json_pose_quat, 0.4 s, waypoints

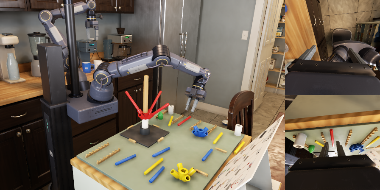R 393 -565 72, -56 -10 -82, 17 -98 0, 25. L 251 250 407, 0 0 -100, 0 -100 0, 110. Base. Camera -619 -1285 580, 63 70 -33, 75 -66 2
{"right": {"position": [0.393, -0.565, 0.072], "rotation": [0.025, 0.951, 0.084, -0.297], "gripper": 0.025}, "left": {"position": [0.251, 0.250, 0.407], "rotation": [0.001, -1.000, 0.000, 0.001], "gripper": 0.110}, "base": [0.000, 0.000, 0.000]}

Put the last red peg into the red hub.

{"right": {"position": [0.391, -0.564, 0.029], "rotation": [0.026, 0.951, 0.081, -0.299]}, "left": {"rotation": [0.000, -1.000, 0.000, 0.000]}}
